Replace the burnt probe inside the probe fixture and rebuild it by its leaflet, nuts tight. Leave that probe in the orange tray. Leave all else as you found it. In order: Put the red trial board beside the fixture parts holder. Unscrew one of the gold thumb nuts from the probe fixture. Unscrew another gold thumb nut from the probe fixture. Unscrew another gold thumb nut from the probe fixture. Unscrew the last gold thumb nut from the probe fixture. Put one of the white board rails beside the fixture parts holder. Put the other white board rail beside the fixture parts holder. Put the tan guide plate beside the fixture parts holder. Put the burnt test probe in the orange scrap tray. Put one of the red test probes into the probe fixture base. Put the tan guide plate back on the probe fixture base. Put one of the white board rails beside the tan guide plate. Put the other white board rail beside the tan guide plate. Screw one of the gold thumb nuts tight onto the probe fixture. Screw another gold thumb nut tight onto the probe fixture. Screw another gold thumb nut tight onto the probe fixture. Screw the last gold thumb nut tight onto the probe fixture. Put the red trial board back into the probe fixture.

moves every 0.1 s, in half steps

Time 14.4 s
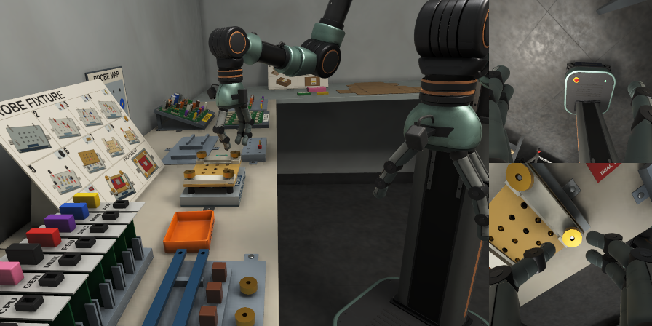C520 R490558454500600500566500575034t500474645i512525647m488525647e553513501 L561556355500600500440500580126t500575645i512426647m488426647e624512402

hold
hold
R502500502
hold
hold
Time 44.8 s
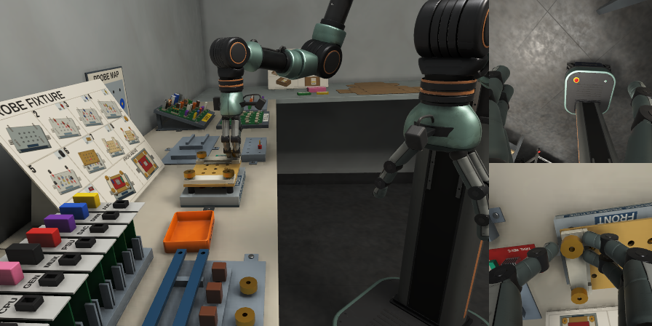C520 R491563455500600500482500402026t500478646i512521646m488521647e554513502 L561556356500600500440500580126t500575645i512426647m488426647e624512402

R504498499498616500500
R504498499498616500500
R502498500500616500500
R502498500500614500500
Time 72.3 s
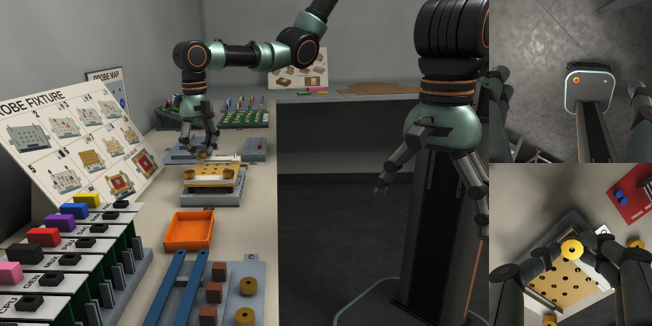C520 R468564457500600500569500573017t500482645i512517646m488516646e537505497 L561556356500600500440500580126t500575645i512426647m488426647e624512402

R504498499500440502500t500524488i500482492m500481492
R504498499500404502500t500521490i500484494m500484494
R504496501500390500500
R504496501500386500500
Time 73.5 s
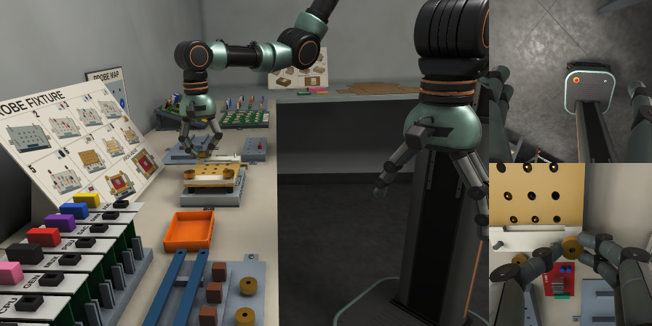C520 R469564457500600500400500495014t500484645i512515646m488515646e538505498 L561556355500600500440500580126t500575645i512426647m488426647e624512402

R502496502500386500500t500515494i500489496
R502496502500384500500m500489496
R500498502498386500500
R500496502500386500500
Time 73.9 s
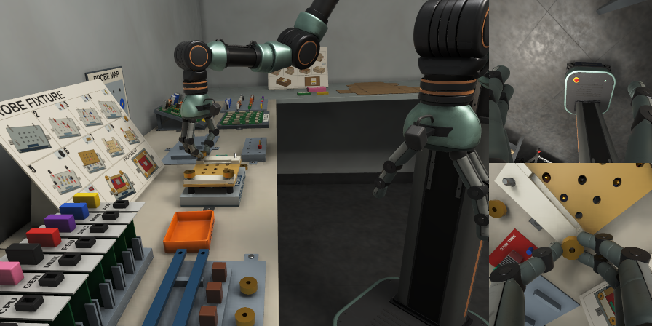C520 R469564457500600500438500422014t500484645i512515646m488515646e538505498 L561556356500600500440500580126t500575645i512426647m488426647e624512402

R500496502500386500500
R500498500500386500500
R500498500500386500500t500514494i500490496m500490496
R500496500500386500500
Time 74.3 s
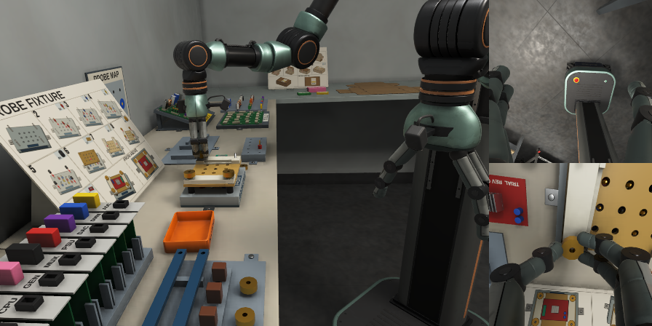C520 R469564457500600500517500401015t500484645i512515646m488515646e537505498 L561556356500600500440500580126t500575645i512426647m488426647e624512402

R502496500500384500500t500513495
R502498500500382500500
R502498500500386500500
R502496500500384500500
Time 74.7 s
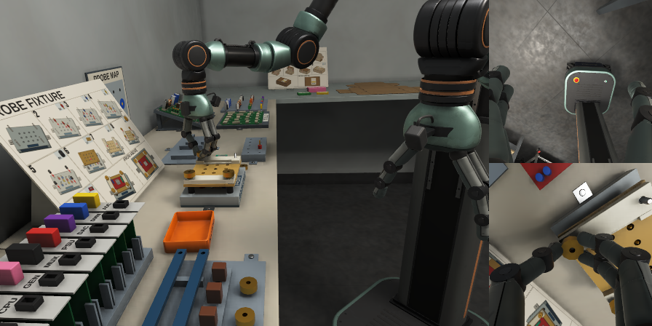C520 R468564457501600500580500440015t500484645i512515646m488515646e537505498 L561556355500600500440500580126t500575645i512426647m488426647e624512402

R502496500500386502500
R502498498500386500500
R504498498500384500500
R504498499498418500500
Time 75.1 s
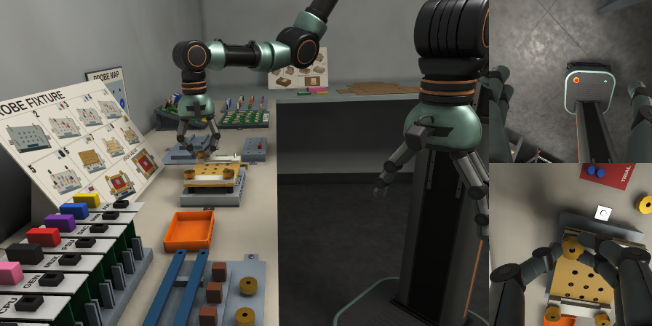C520 R468564457500600500596500527015t500483645i512515646m488515646e537505497 L561556356500600500440500580126t500575645i512426647m488426647e624512402

R504498499498464500500
R502498500500492500500
hold
Rt500513495i500491497m500491497
Rt500506498i500496499m500496499
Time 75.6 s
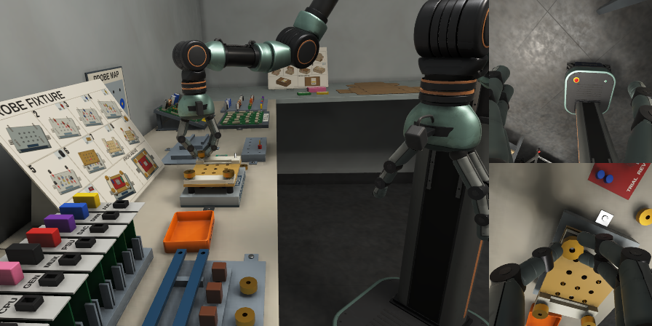C520 R468564457500600500594500534016t500483645i512516646m488516646e537505497 L561556356500600500440500580126t500575645i512426647m488426647e624512402

Rt500499500i500501500m500501500
Rt500498500i500502500m500502500
R504498501500502500500t500497500i500503500m500503500
R504498501500508500500t500497500i500503500m500503500
R502498502500518500500
R502496502500548500500
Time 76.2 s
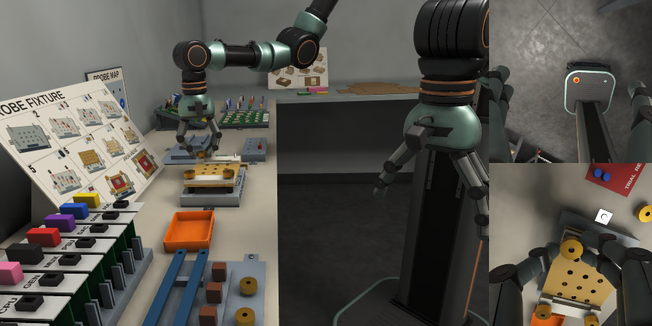C520 R468564457500600500595500531022t500480645i512519646m488519646e537505497 L561556356500600500440500580126t500575645i512426647m488426647e624512402

R502496502500586500500t500499500i500501500m500502500
R502498502500608500500t500499500i500501500
R502498502500614500500t500499500i500501500
R502498502500616500500t500499500i500501500m500501500
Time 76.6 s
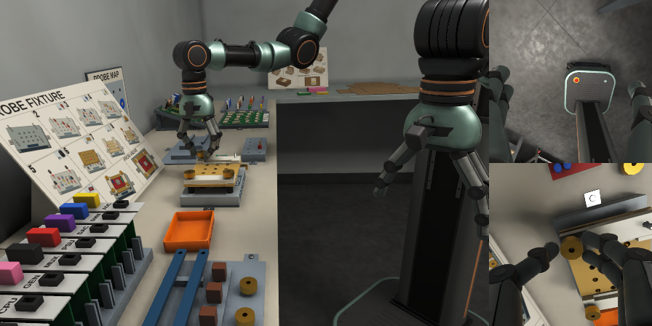C520 R468564457500600500595499469025t500479645i512520646m488521646e537505498 L561556356500600500440500580126t500575645i512426647m488426647e624512402

R502498502502618500500
R504496501502618500500
R504496499500616500500
R504498501500616500500
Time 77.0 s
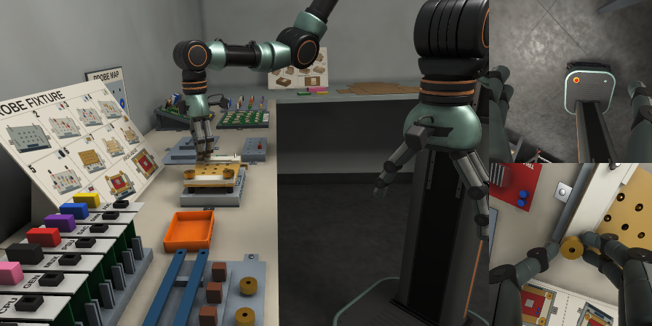C520 R469564457500600500528500404026t500478645i512521646m488521646e537505498 L561556356500600500440500580126t500575645i512426647m488426647e624512402

R504498501500614500500
R504498499500614500500
R504496499500618502500
R504496499500614500500
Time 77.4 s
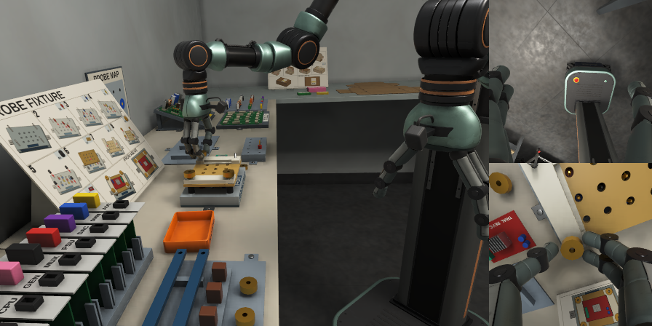C520 R469564457500600500447500415026t500478645i512521646m488521646e538505498 L561556356500600500440500580126t500575645i512426647m488426647e624512402

R504498499500616500500
R502498500500614500500
R502498498500614500500
R502498498500614500500
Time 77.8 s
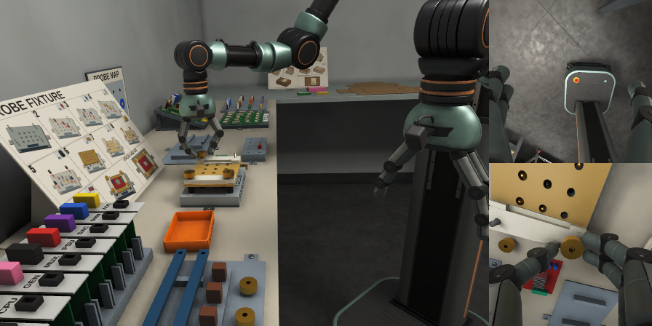C520 R469564457500600500401500485026t500478645i512521646m488521646e538505498 L561556356500600500440500580126t500575645i512426647m488426647e624512402

R504498498500612500500
R504496499500614500500
R502496500500614500500
R500498500500618500500
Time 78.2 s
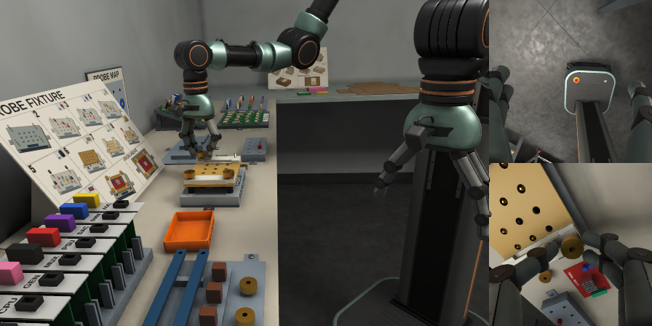C520 R469563457500600500416500554026t500478645i512521646m488521646e538505498 L561556356500600500440500580126t500575645i512426647m488426647e624512402

R500498500500618500500
R502498500500614500500
R502496500500614500500
R500498500502616500500
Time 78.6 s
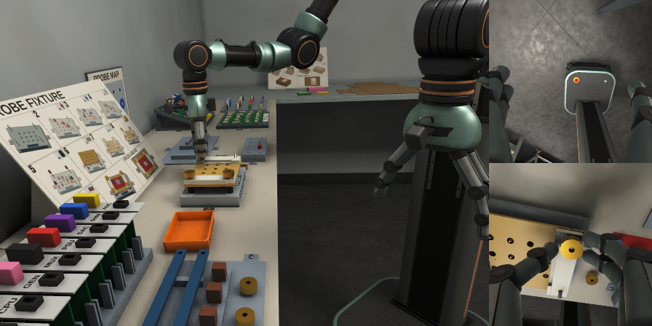C520 R469564457500600499495501600026t500478645i512521646m488521646e537505498 L561556356500600500440500580126t500575645i512426647m488426647e624512402

R500498500502618500500
R502498500500616500500
R502498502500594500500
R502498502500548500500
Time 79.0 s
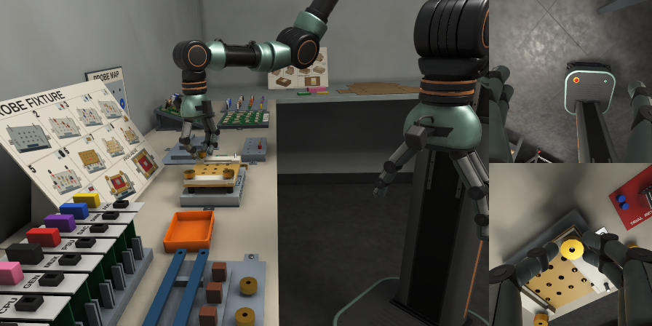C520 R468564457500600500568500573026t500478645i512521646m488521646e537505497 L561556355500600500440500580126t500575645i512426647m488426647e624512402

hold
hold
Rt500503500i500497500m500497500
Rt500505500i500496500m500495500
Ri500496500
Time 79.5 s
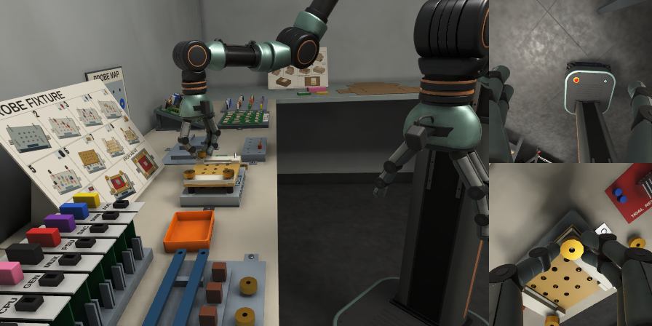C520 R468564457500600500572500569021t500481645i512519646m488518647e537505497 L561556356500600500440500580126t500575645i512426647m488426647e624512402

R502496502500498500500t500501500i500500501m500499500
R502496502500490500500t500507497i500496498m500496498
R502498500500474502500t500516492i500488495m500488495
R504498499500440502500t500525487i500481492m500481492
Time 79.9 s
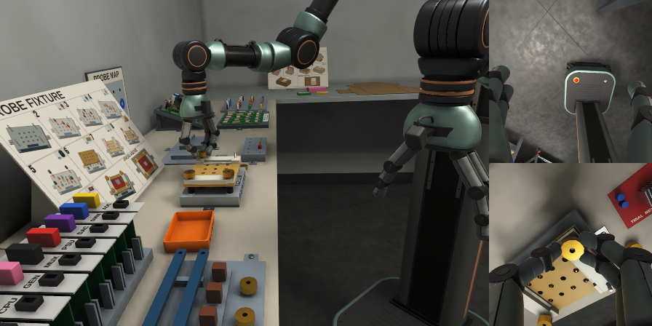C520 R468564456500600500561500579017t500483644i512517646m488516646e537505497 L561556355500600500440500580126t500575645i512426647m488426647e624512402

R504496499500406500500
R504496501500390500500t500523489i500482493
R504496501500384500500
R504496501500384500500i500482493
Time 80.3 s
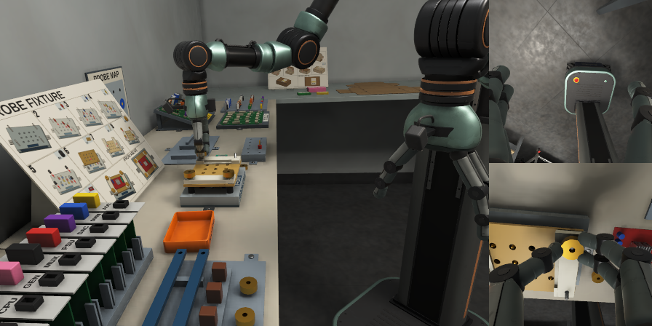C520 R469564456500600500486500599015t500484644i512516645m488514645e537505497 L561556355500600500440500580126t500575645i512426647m488426647e624512402

R502496502500386500500
R502496502498384500500
R502496502498384500500
R502496502500384500500
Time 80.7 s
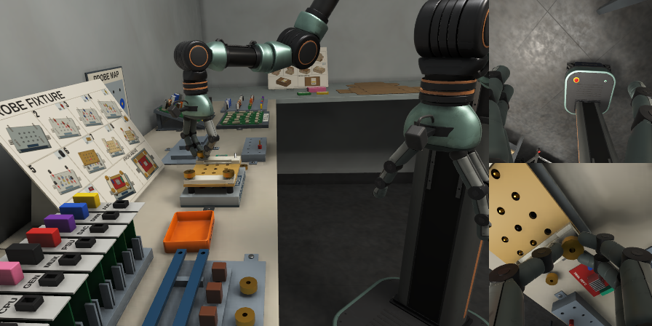C520 R469564457500600500423500564014t500484644i512516645m488515645e538505497 L561556356500600500440500580126t500575645i512426647m488426647e624512402

R502496502500384500500
R502496502500386500500
R502496502498386500500
R502496502498384500500
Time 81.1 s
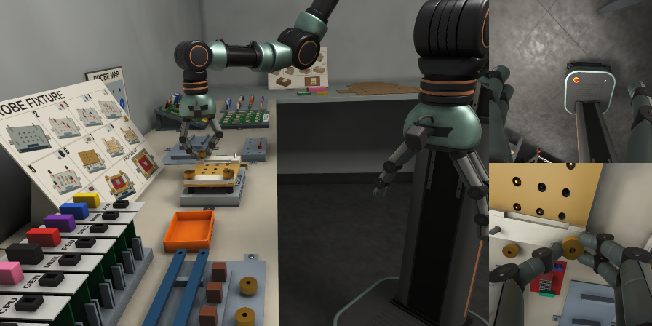C520 R469564457500600500403500474014t500484644i512516645m488515645e538505498 L561556356500600500440500580126t500575645i512426647m488426647e624512402

R502496502500384500500
R500496502500386500500
R500496500500384500500
R502496500500382500500
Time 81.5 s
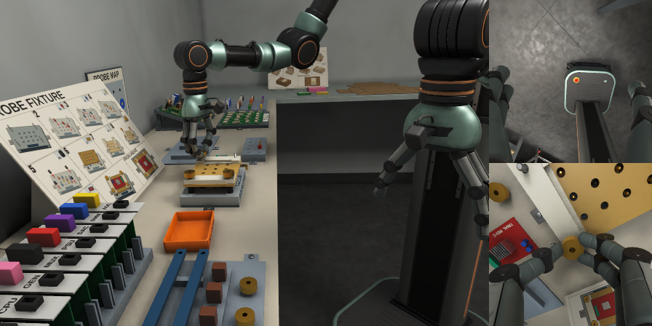C520 R469564457500600500456500410014t500484644i512516645m488515645e538505498 L561556356500600500440500580126t500575645i512426647m488426647e624512402

R502496500500384500500
R502496500500384500500
R502496500500384500500
R502496500500386500500
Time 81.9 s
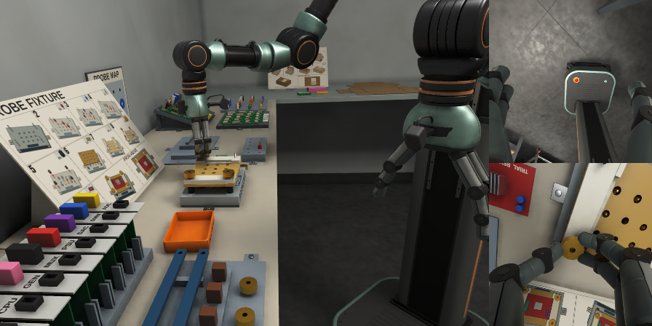C520 R468564457501600500538500408014t500484644i512516645m488515645e537505498 L561556356500600500440500580126t500575645i512426647m488426647e624512402

R502496500500384502500
R502496500500386502500
R504496499500384500500
R504496499500382500500
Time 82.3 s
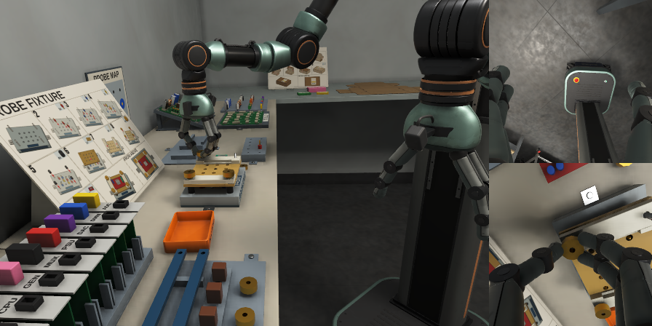C520 R468564457500600500594500467014t500484644i512516645m488515645e537505498 L561556355500600500440500580126t500575645i512426647m488426647e624512402

R504496499500384500500
R504496499500384500500
R504496499500418500500
R504496501500464502500
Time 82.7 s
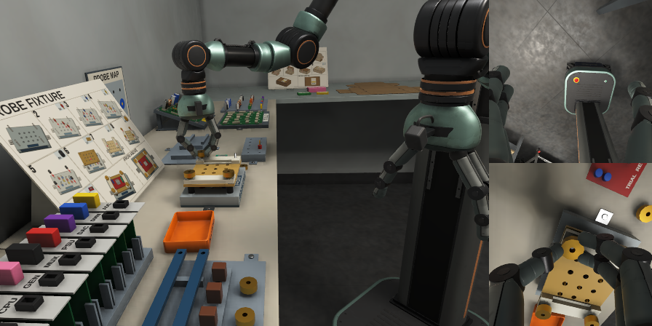C520 R468564457501600500594500534014t500484644i512516645m488515645e537505497 L561556355500600500440500580126t500575645i512426647m488426647e624512402

hold
R502496502500500500500
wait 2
Rt500520491i500483493m500486494
Rt500509497i500492498m500493498
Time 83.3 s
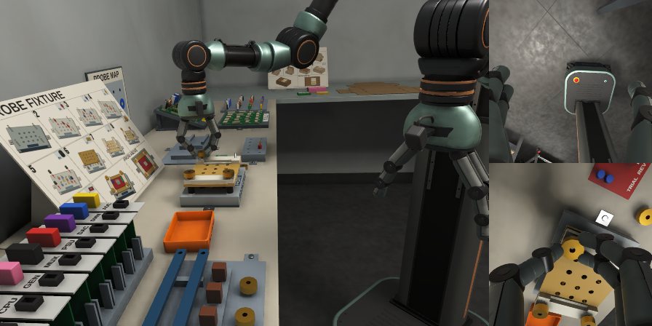C520 R468564457500600500594500535014t500484644i512516645m488515645e537505497 L561556356500600500440500580126t500575645i512426647m488426647e624512402

R502496502500502500500t500499500i500501500m500501500
Rt500498500i500502500m500502500
R502496502500504500500t500498500i500502500m500502500
R502498502500512502500
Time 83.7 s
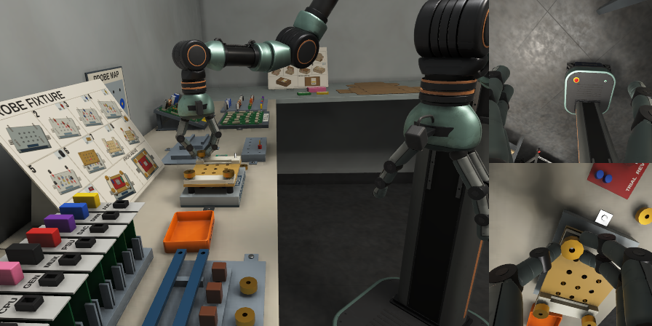C520 R468563457501600500594499534019t500481644i512518646m488517646e537504497 L561556356500600500440500580126t500575645i512426647m488426647e624512402

R502498502500550502500
R504498501500592500500t500500499
R502498502500610500500m500500499
R502498502500614500500t500501499
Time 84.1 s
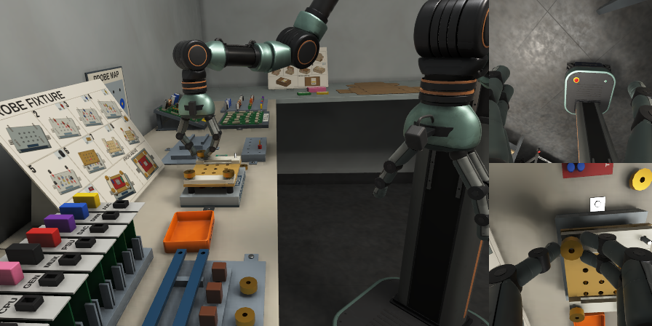C520 R468563457500600500598500478021t500481644i512519646m488518646e537505498 L561556356500600500440500580126t500575645i512426647m488426647e624512402

R502496502500614500500
R504496501500616500500
R504498501500614500500t500501500m500499500
R504498499500618500500
